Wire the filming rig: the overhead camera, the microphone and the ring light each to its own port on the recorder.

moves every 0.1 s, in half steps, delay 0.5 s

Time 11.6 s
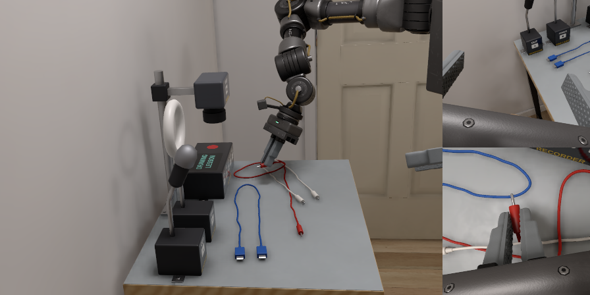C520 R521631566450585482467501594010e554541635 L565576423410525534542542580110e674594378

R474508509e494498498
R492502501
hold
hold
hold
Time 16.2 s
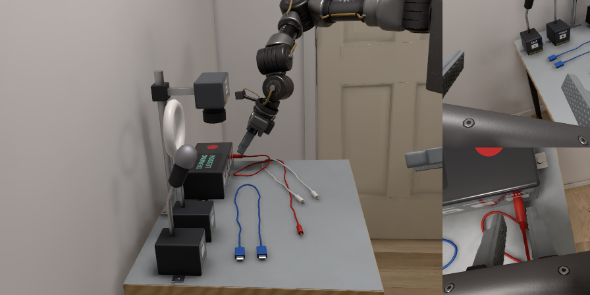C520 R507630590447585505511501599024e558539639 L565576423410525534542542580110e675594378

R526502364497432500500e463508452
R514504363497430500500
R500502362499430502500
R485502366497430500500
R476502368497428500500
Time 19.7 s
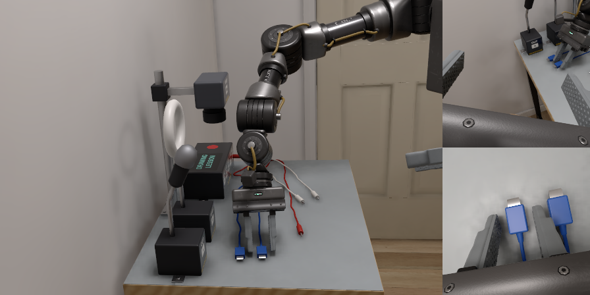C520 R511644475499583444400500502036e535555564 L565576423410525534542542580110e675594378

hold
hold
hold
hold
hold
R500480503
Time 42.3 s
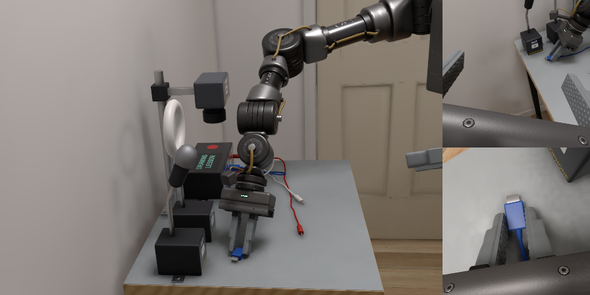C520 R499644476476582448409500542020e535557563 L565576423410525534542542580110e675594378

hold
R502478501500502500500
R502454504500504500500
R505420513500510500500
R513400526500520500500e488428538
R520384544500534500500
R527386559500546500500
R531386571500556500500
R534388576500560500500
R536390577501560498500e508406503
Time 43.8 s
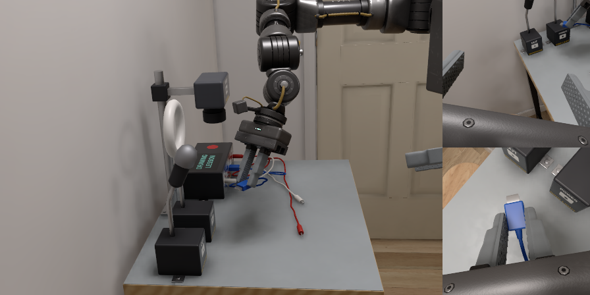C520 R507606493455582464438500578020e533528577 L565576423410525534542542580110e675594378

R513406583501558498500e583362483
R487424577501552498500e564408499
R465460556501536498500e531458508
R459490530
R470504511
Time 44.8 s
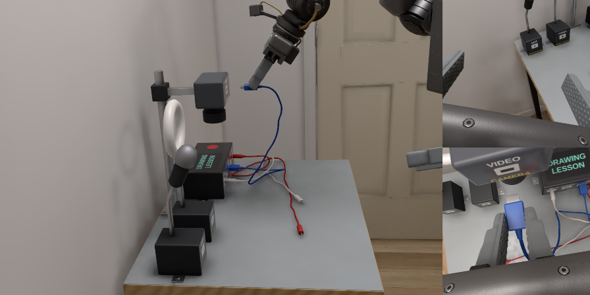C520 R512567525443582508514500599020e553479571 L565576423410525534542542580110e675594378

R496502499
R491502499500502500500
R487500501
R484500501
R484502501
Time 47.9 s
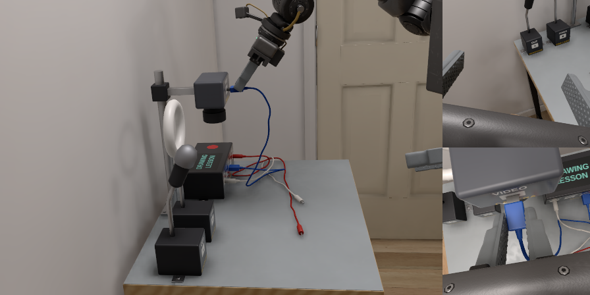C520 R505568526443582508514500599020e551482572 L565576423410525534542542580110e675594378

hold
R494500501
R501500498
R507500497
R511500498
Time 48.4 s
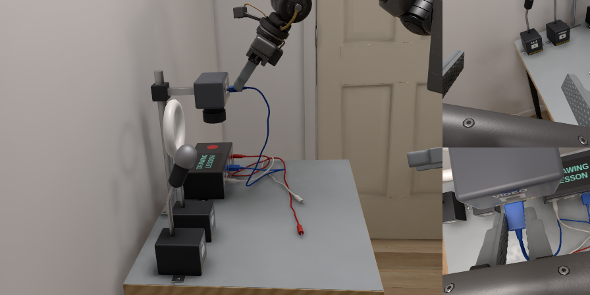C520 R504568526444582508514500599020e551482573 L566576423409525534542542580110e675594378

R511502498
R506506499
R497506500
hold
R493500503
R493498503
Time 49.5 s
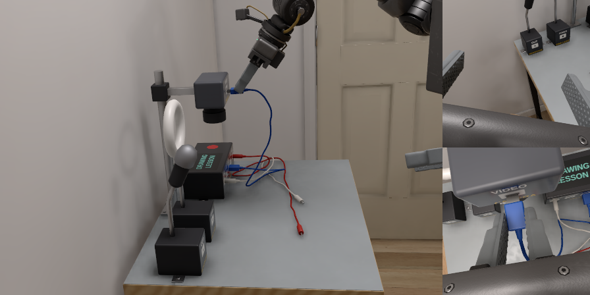C520 R505569526443582508514500599020e551482572 L565576423410525534542542580110e674594378

hold
hold
R490500503
R497500500
R503500500
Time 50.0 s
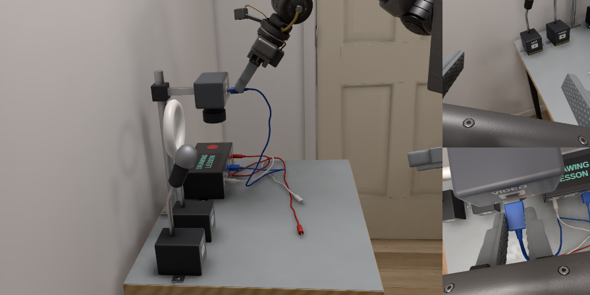C520 R505569526444583508514500599020e551483572 L566576423409525534542542581110e675594378

R506498499
R506494499e507490493
R506490499
R502492501
R496498502
R490500503
R490500503
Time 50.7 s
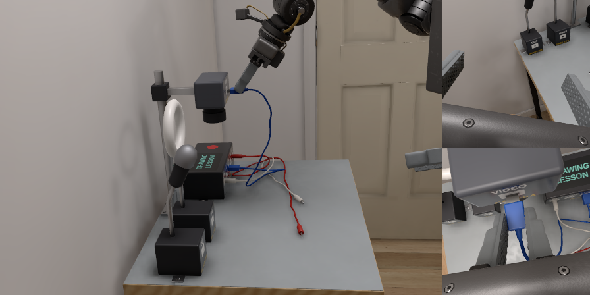C520 R505569526443581508514500599020e551482572 L565576423410525534542542580110e674594378

R492500501
R492498501
R489498502
R486498502
hold
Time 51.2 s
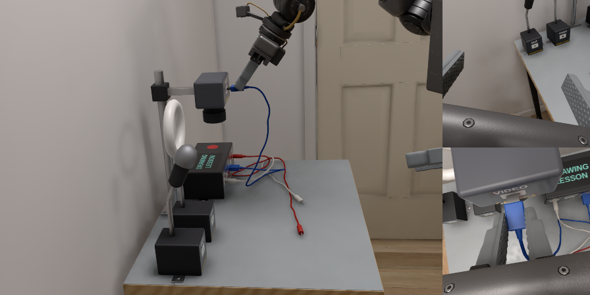C520 R505567526442581508514500599020e552481572 L565576423410525534542542581110e675594378

hold
hold
R484498501
R479498502
R475500504
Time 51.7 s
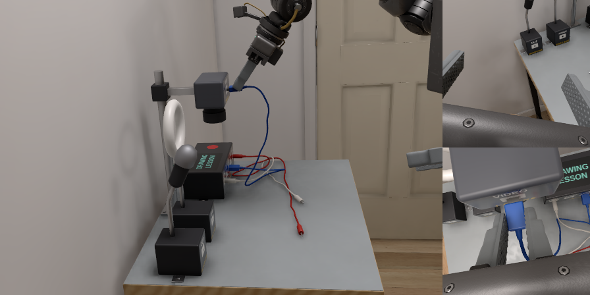C520 R504567526444582508514500599020e551482572 L566576423409525534542542580110e675594378

R470500504
R470500504
hold
hold
hold
R478500504
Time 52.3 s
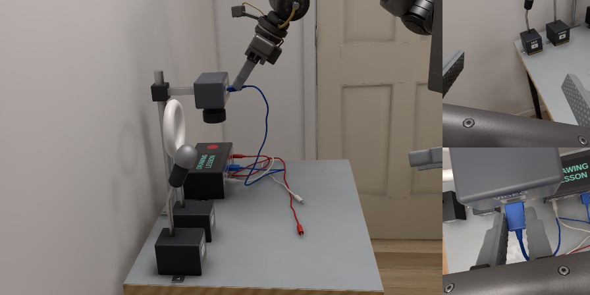C520 R504567526445583508514500599020e551482573 L566576423409525534542542581110e675594378

R483500503
R489500502
R493500500
hold
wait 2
R486500502
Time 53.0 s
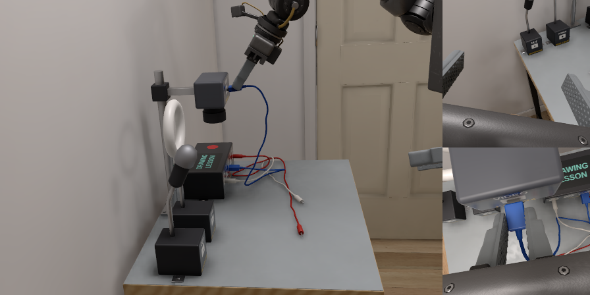C520 R504567526445583508514500599020e551482573 L566576422409525534542542581110e675594378

R479500502
R473500503
R468500504
R465500504
R462500505
hold
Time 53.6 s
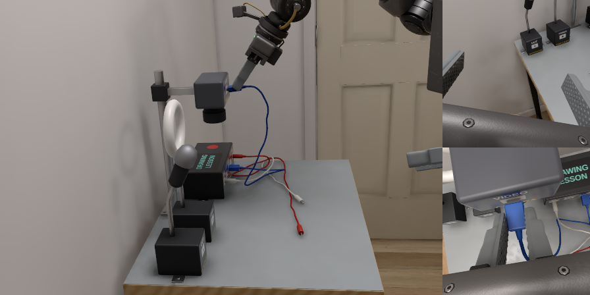C520 R504567526444582508514500599020e551482572 L566576423409525534542542580110e674594378

R465502504
R475504504
R483504503
R489504502
R494502501
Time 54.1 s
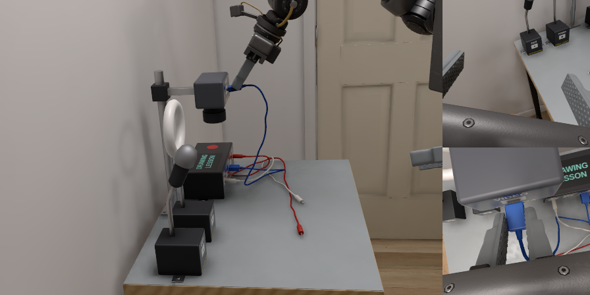C520 R503567526446584508514500599020e551483573 L567576423409525534542542581110e675594378

hold
hold
hold
R486502502
R479502502
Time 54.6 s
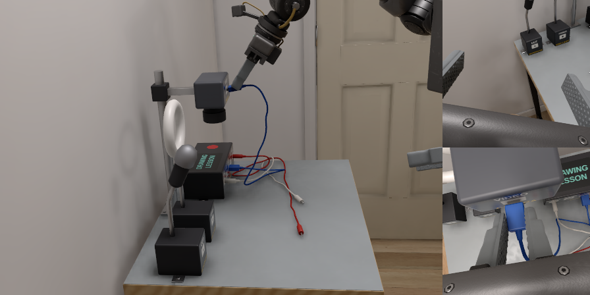C520 R503567526444582508514500599020e551482573 L566576422409525534542542580110e675594378

R470502504
R465502504
R462502505
R461504507
R461504507
hold
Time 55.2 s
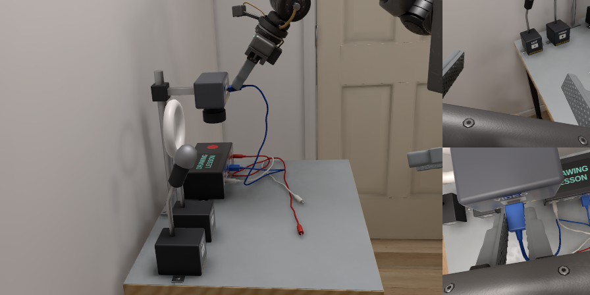C520 R503567526444582508514500599020e551482573 L566576423409525534542542581110e675594378

R472504505
R480504503
R487504501
R490504500
R492504501
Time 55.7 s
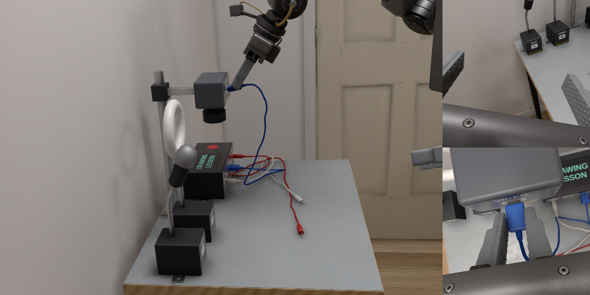C520 R503567526446584508514500599020e550483573 L567576422409525534542542581110e675594378

hold
hold
R494502501501500506500
R497502500500500510500e506492487
R500502500501500513500
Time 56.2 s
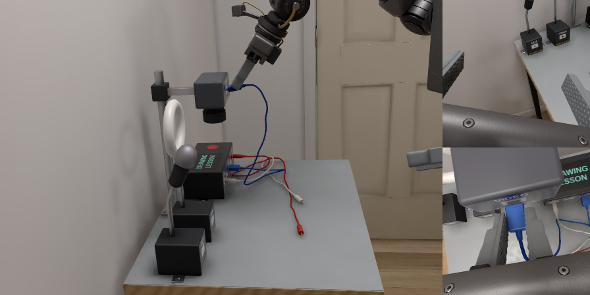C520 R503567526443582508514500599020e551482573 L565576423409525534542542580110e674594378

R501500498502500514500
R501500498502500514500
R501500498501500513500
R501500498500500510500
R500500500501500506500
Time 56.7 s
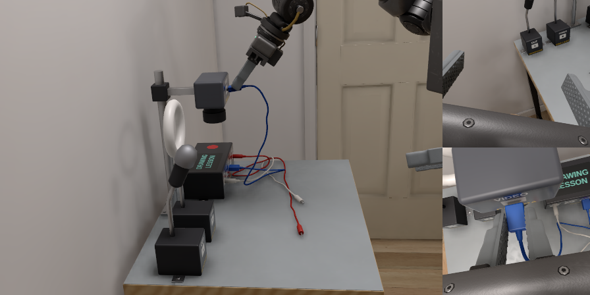C520 R503567526439579509515500599020e552481571 L565576423410525534542542581110e675594378

hold
hold
R497500500500500503500
R492500501
R486500502500500503500
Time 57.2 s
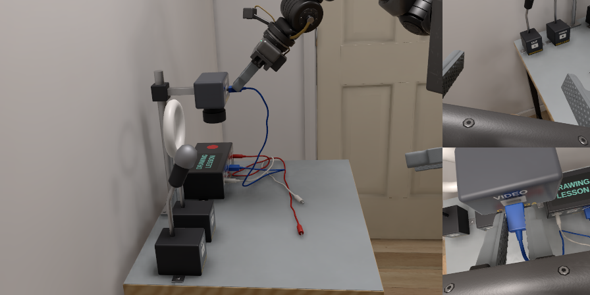C520 R503568526432573510515500599020e552481567 L565576423410525534542542580110e674594378

R483502503
R478502504
R475502504
R472504505
R472504505
hold
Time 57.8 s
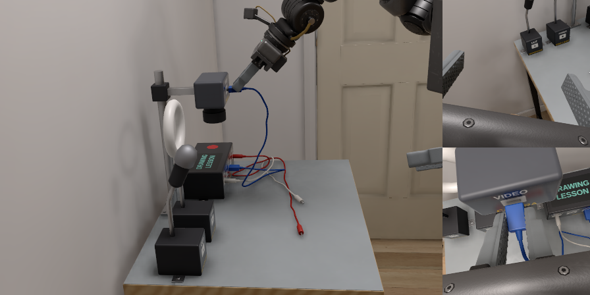C520 R503568526432572510515500599020e552482567 L566576423409525534542542581110e675594378

hold
R486502502
R494500501
R500500500
R503498500
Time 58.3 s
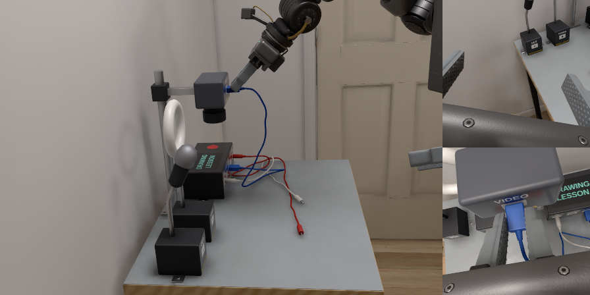C520 R502568526432573510515500599020e551482567 L566576423409525534542542580110e675594378

R503498500
hold
hold
R503498500500500500513
hold
hold
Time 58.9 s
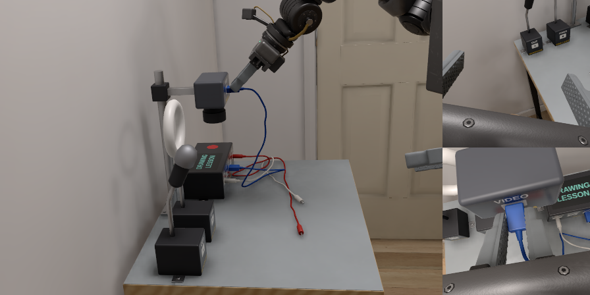C520 R502568526431572510515500599020e552482567 L565577423410525534542542580110e674594378

hold
R506492499
R516474499
R540468496500488497500
R572476492500468490500
R593508490500446483500
R599552492502432477500e490518591
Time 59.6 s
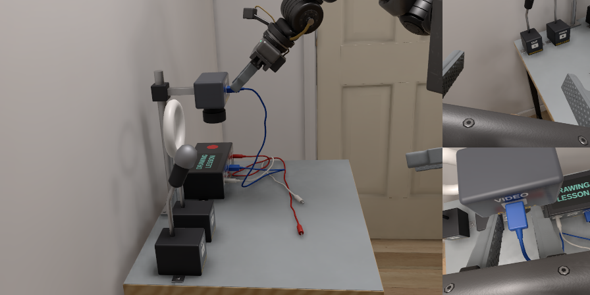C520 R503567526431572510515500599033e552481566 L565576423410525534542542580110e675594378

R602586494504424473494
R602600494510420473500
R599598495511418474500
R594598498513418478500
R573596505510418485500e463602569
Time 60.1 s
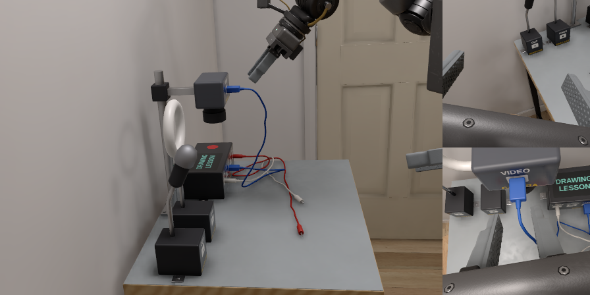C520 R515563524434575498496500600033e555477575 L565576422410525534542542581110e675594378

R542598510506418492500e470618584
R508598516500418497500e485630604
R486596520494420501500e500628603
R472594522489420502500e512612590
R469592522489418502500
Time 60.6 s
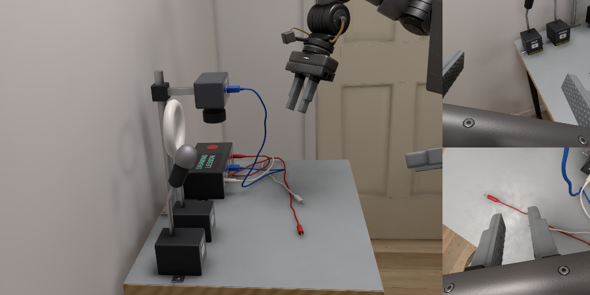C520 R541588524467589469430499571027e545498597 L565576423410525534542542580110e675594378

R475596524487420501500
R484600526490428500500
R496592527491446499500e496568499
R508568520496468499500
R514542512497486500500
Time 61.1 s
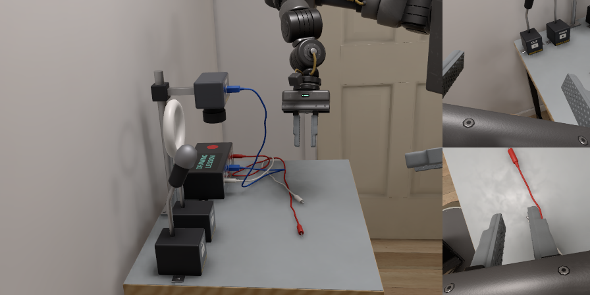C520 R542609527492589454402500518027e543521615 L565576423410525534542542580110e675594378

R511518505
hold
hold
hold
R499506502500502500491
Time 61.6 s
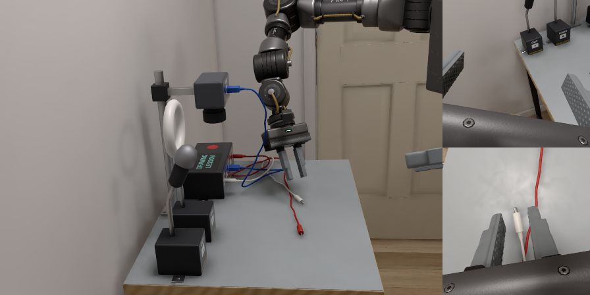C520 R539631533519585450406501466027e543538618 L565577423410525534542542580110e675594378

R499514502
R498528499500502500500
R498536499500504500500
R498540499
R497538500502504501500
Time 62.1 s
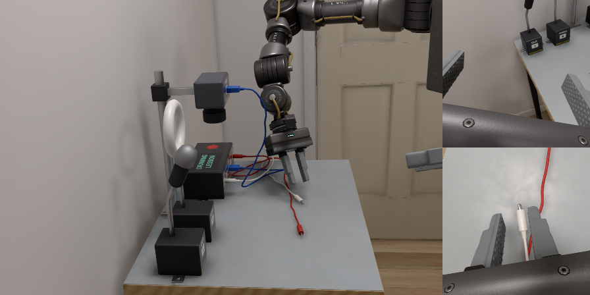C520 R540633533519585450407500464027e543540618 L565576423410525534542542580110e675594378

R498530499
R498518499500502500500
R500510500500502500500
hold
hold
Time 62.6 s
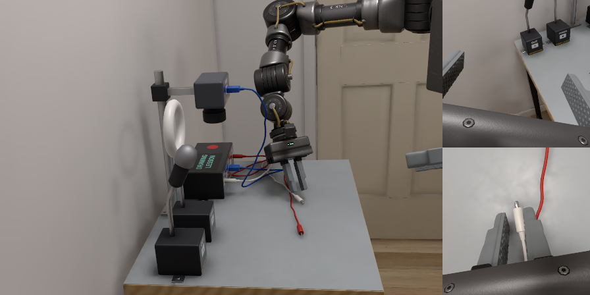C520 R540640533518585450406500467018e543544617 L565576423410525534542542581110e675594378

hold
R500502500500500500482
hold
hold
R502502501501500498500
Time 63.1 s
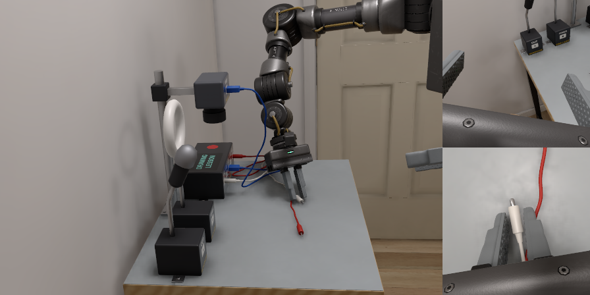C520 R539644533517585450405500468018e542547616 L565576423410525534542542580110e675594378

hold
hold
R502482501
R504460498500504500500
R508434481504522501500
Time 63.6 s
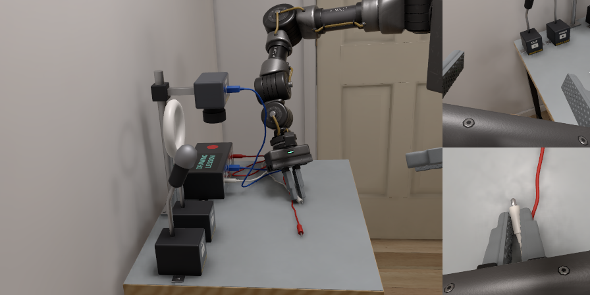C520 R539644533517585450405500468011e542547616 L565576423410525534542542580110e675594378

R518430461507544500500
R526450443512564501500e480476466
R532480434512576501500e466488424
R533498433513580499500
R532500434512580496500
R520502438510580497500
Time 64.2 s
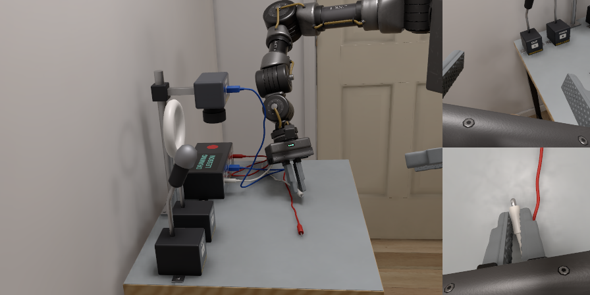C520 R540638532514585450404500473011e543543618 L565576423410525534542542580110e675594378

R501502440507584497500e474472312
R461502445502586501500e492470335
R420500450497588505500e502478369
R388500457493588510500e510488399
R372500463494588513500e514496407
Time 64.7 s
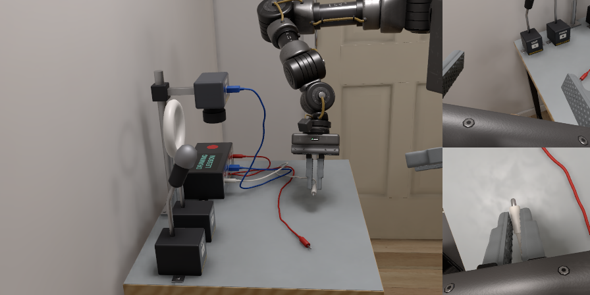C520 R547632517486590459406500533011e535540597 L565576423410525534542542580110e675594378

R365500465495586514500
R367500467497582515500
R374508477498568513500
R380514489500550510500
R403516502499530504500
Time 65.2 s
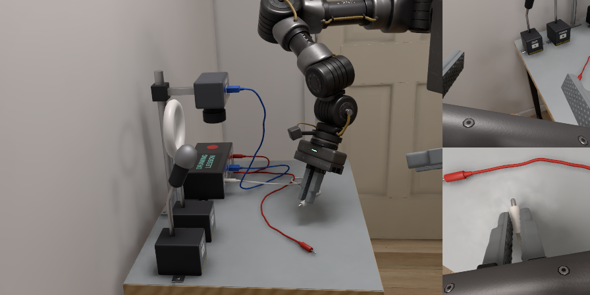C520 R536632504462590478450500587011e534534562 L565576422409525534542542581110e675594378

R431514507
R463510508499504502500
hold
hold
hold
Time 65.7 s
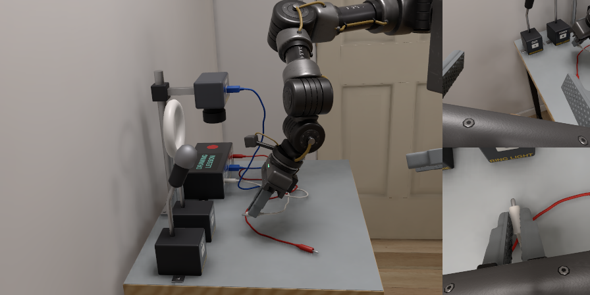C520 R505633496447584505509500600011e538539543 L565577422410525534542542581110e675594378

R499500502
hold
hold
R499500502
hold
